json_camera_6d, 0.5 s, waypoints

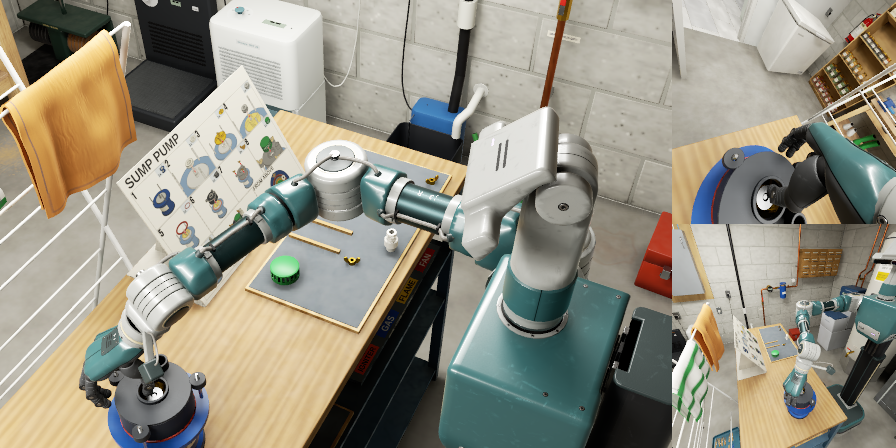R -324 261 1227, 10 67 74, -98 17 -3, 49, tips 15 15 124, 24 78 125, 6 79 125, -10 41 62, -21 40 57. Base. Camera 1194, -1 -72 -70
{"arm": {"position": [-0.324, 0.261, 1.227], "rotation": [0.148, 0.721, -0.677, -0.984, 0.174, -0.031], "gripper": 0.049, "thumb": [0.015, 0.015, 0.124], "index": [0.024, 0.078, 0.125], "middle": [0.006, 0.079, 0.125], "ring": [-0.010, 0.041, 0.062], "little": [-0.021, 0.040, 0.057]}, "base": [0.000, 0.000, 0.000]}

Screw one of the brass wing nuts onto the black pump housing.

{"arm": {"position": [-0.325, 0.230, 1.196], "rotation": [0.155, 0.694, -0.703, -0.988, 0.120, -0.098], "gripper": 0.049, "thumb": [0.015, 0.015, 0.124], "index": [0.024, 0.078, 0.125], "middle": [0.006, 0.079, 0.125], "ring": [-0.010, 0.040, 0.066], "little": [-0.021, 0.040, 0.059]}, "base": [0.000, 0.000, 0.000]}
